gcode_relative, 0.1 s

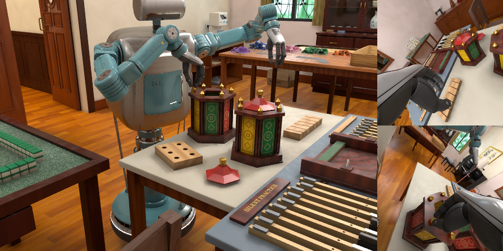R 386 -3 220, 0 0 -100, 26 97 0, 3, tips 15 38 124, 21 56 126, 4 56 126. L 483 358 282, 0 0 -100, -97 26 0, 32, tips 15 -23 124, 24 -71 125, 7 -71 125. Base. Camera 1496 -814 544, -77 54 -34, 58 81 -1

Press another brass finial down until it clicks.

T1 G91 G1 X0.2 Y0.2 Z-2.0 A0.0 B0.0 C0.0 S3.5
T2 G91 G1 X0.0 Y0.0 Z0.0 A0.0 B0.0 C0.0 S32.5
